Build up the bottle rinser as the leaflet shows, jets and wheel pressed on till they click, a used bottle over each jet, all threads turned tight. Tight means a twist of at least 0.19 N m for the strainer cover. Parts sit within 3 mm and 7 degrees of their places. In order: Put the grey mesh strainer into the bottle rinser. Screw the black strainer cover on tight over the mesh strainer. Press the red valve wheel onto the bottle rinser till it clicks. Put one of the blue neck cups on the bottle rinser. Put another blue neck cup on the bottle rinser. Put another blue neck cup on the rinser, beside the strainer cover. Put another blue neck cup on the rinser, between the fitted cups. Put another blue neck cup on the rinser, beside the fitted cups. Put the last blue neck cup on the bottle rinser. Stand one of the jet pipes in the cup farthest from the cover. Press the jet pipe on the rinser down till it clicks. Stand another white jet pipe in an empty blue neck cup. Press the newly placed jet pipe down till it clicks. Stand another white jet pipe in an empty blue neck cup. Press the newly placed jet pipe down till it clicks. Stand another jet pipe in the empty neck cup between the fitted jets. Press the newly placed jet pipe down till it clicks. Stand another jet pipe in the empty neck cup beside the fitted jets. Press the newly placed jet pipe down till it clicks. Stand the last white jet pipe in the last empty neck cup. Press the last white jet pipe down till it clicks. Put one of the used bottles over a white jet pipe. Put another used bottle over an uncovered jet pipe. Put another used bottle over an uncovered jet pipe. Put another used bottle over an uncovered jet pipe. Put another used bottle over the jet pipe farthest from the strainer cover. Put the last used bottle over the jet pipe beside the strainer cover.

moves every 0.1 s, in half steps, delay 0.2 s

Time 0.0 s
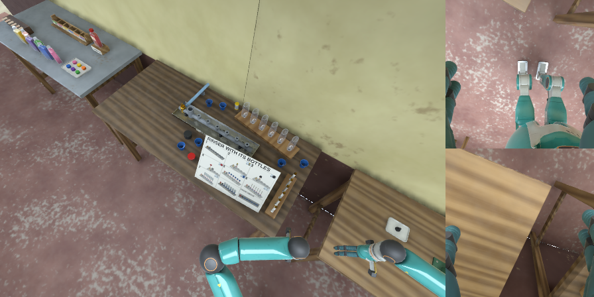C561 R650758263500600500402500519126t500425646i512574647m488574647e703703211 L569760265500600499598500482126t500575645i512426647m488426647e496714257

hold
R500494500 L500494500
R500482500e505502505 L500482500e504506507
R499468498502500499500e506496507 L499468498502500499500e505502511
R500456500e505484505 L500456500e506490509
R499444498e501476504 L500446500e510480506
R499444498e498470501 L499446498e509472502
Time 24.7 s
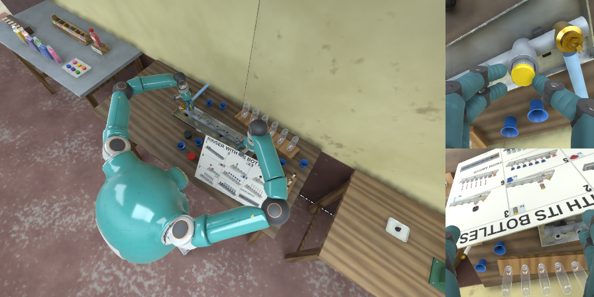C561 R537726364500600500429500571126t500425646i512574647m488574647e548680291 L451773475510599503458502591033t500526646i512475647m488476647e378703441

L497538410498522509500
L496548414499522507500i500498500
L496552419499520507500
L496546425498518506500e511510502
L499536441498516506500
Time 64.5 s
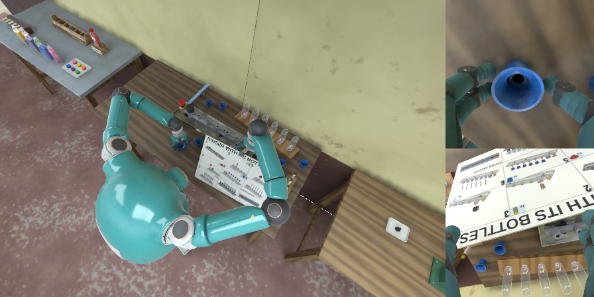C561 R537726364500600500429500571126t500425646i512574647m488574647e548680291 L442800417500600500594500533048t500533646i512468647m488468647e376714441

Lt500495500i500505500m500505500
Lt500495500i500505500m500505500
Lt500495500i500505500m500505500
Lt500495500i500505500m500505500
Lt500495500i500505500m500505500
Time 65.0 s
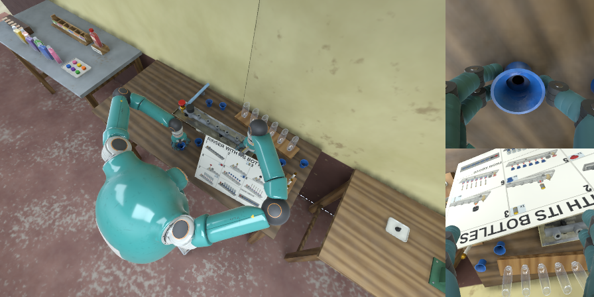C561 R537726364500600500429500571126t500425646i512574647m488574647e548680291 L442800417500600500594500533033t500525646i512475647m488475647e376714441

Lt500499500i500501500m500501500
Lt500495498i500503499m500503499
L500498500t500491497i500506498m500506498
L503482503t500489496i500508497m500509497
L511462509500496500500
L530450526500490500500t500489497i500508498m500509497
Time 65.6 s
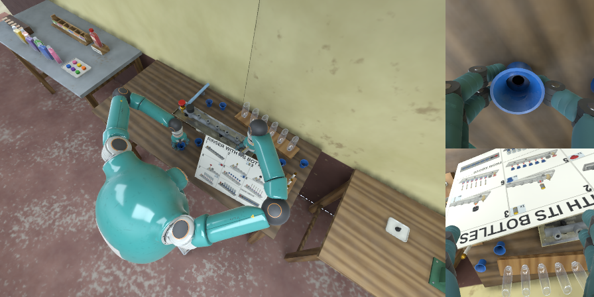C561 R537726364500600500429500571126t500425646i512574647m488574647e548680291 L442799417500600500594500533028t500522645i512478646m488477647e376714441

L550448546500482500500
L565454559499478502500t500490497
L573460566500476500500e551488505
L577466570500474500500
L579468571500472500500
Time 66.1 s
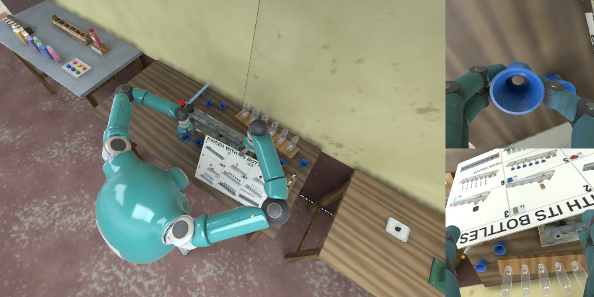C561 R537726364500600500429500571126t500425646i512574647m488574647e548680291 L455786430500600500588500548027t500522645i512478646m488477646e384709442

L577472570500474500500
L577474570501474498500
L574474567501474498500
L569474563501476498500
L556480551501480498500
